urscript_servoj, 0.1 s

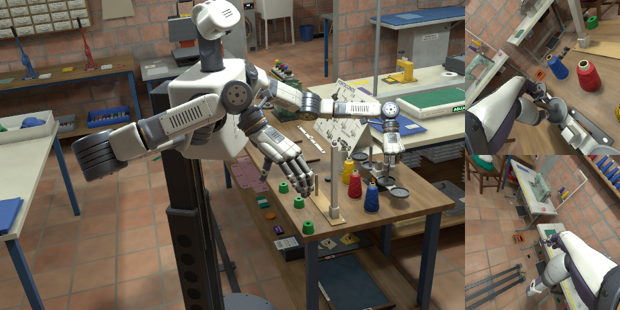R joints 65 110 -39 135 -92 78 -132, 359 -420 475, 0 -1 -100, 96 -29 0, 96, tips 15 -12 123, 21 106 124, 4 106 125, -13 107 122, -28 104 102. L joints 44 36 -29 50 82 -84 -88, 599 350 116, 0 -1 -100, -16 99 -1, 11, tips 14 -32 125, 25 -58 126, 6 -58 125, -10 -43 56, -22 -42 51. Torso joints 830. Base. Camera 550 -1262 976, -31 84 -44, 95 30 -10
servoj([1.1413, 1.9188, -0.6761, 2.3500, -1.5981, 1.3687, -2.3040]) # right
rq_move(0) # right
set_thumb([0.015, -0.012, 0.123]) # right
set_index([0.021, 0.106, 0.124]) # right
set_middle([0.004, 0.106, 0.125]) # right
set_ring([-0.013, 0.107, 0.122]) # right
set_little([-0.028, 0.104, 0.102]) # right
servoj([0.7741, 0.6296, -0.5019, 0.8765, 1.4367, -1.4726, -1.5380]) # left
rq_move(226) # left
set_thumb([0.014, -0.032, 0.125]) # left
set_index([0.025, -0.058, 0.126]) # left
set_middle([0.006, -0.058, 0.125]) # left
set_ring([-0.010, -0.043, 0.056]) # left
set_little([-0.022, -0.042, 0.051]) # left
set_torso([0.830])
set_base([0.000, 0.000, 0.0000])

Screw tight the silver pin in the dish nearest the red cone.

servoj([1.1430, 1.9210, -0.6758, 2.3522, -1.5965, 1.3687, -2.3037]) # right
servoj([0.5698, 0.7133, -0.4125, 1.1858, 1.3422, -1.1990, -1.0095]) # left
rq_move(204) # left
set_thumb([0.015, -0.029, 0.124]) # left
set_index([0.024, -0.063, 0.125]) # left
set_middle([0.006, -0.063, 0.125]) # left
set_ring([-0.010, -0.041, 0.062]) # left
set_little([-0.021, -0.040, 0.055]) # left
set_base([0.000, 0.000, 0.0004])
